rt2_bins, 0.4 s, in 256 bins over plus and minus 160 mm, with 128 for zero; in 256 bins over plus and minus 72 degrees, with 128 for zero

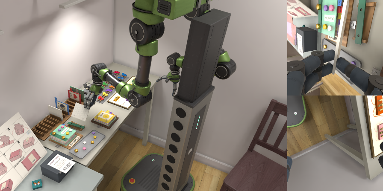R 190 -221 129, 41 0 -91, 91 0 41, 126, tips 0 -75 146, 12 74 147, -12 74 147. L 399 310 143, -18 75 -64, 15 -62 -77, 0, tips 0 9 145, 12 -7 147, -12 -8 146. Base. Camera -586 1140 1179, 47 -66 -59, -78 -62 8

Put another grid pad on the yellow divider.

0 128 128 128 128 128 128 0 128 128 128 128 128 128 128 128 128 103 78 112 156 135 129 255 128 128 128 128 128 128 128 128 128 128 128 128
